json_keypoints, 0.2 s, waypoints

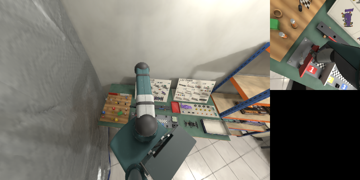R 257 -129 66, -38 52 -77, 43 -63 -64, 0, tips 41 67 109, 20 46 120, 4 48 120. Base. Camera -4 125 1053, 45 -38 -81, -65 -76 0
{"arm": {"points": [302.0, -191.2, 158.0, 252.3, -122.6, 72.4, 261.0, -135.3, 59.5], "thumb": [41.3, 66.7, 109.3], "index": [20.2, 46.4, 119.9], "middle": [4.4, 48.1, 120.0]}, "base": [0.0, 0.0, 0.000]}

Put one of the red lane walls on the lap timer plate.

{"arm": {"points": [301.9, -191.2, 151.0, 252.4, -122.6, 65.3, 261.0, -135.3, 52.4], "thumb": [36.4, 68.3, 109.0], "index": [20.5, 45.7, 119.9], "middle": [5.0, 48.1, 120.5]}}
